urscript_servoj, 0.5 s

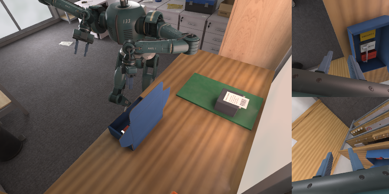R joints 139 39 -111 141 77 -76 58, 388 -121 1081, 71 0 -70, -50 71 -50, 40. L joints 98 55 -90 121 83 -86 21, 437 204 971, 27 -1 -96, 68 70 19, 40. Torso joints 352. Base. Camera 1000 572 1587, -61 -29 -74, -38 92 -6
servoj([2.4298, 0.6799, -1.9331, 2.4656, 1.3515, -1.3284, 1.0204]) # right
rq_move(162) # right
servoj([1.7032, 0.9610, -1.5713, 2.1177, 1.4405, -1.5055, 0.3719]) # left
rq_move(162) # left
set_torso([0.352])
set_base([0.000, 0.000, 0.0000])

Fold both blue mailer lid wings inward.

servoj([2.4294, 0.6814, -1.9341, 2.4661, 1.3506, -1.3277, 1.0197]) # right
servoj([1.7031, 0.9608, -1.5708, 2.1175, 1.4413, -1.5065, 0.3738]) # left
set_base([0.014, -0.025, 0.0874])
